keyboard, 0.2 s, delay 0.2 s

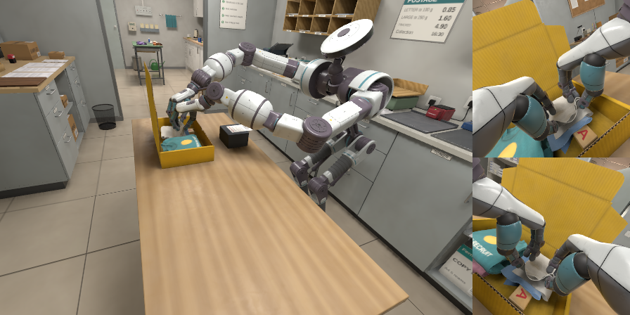R -267 447 1082, -9 96 -28, -79 -24 -56, 9, tips 21 43 153, 29 73 154, 6 72 154. L -233 448 1006, -26 96 12, 95 24 20, 14, tips 21 -41 153, 30 -75 155, 6 -75 154. Base. Camera 525, 4 52 86, 100 -7 0

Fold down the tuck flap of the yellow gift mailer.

R> d2 r1 w1 i1 l1 z8 thumb 0 -2 0 index 0 3 0 middle 0 2 0 L> d2 r2 l1 z10 thumb 0 3 0 index 0 -3 0 middle 0 -3 0
